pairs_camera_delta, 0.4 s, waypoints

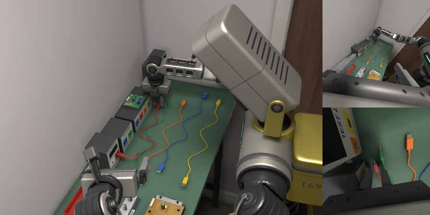R -11 -21 1610, 8 71 70, 95 16 -27, 22. L -96 133 877, 11 -28 95, 99 -6 -13, 110. Base. Camera 1071, -6 -75 -66

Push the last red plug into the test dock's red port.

R: position x=+0 y=+10 z=+10 rotation rx=+0.0 ry=-0.3 rz=+0.2 | L: position x=+0 y=+0 z=+0 | base forward=+0 left=+0 turn_left=+0.0
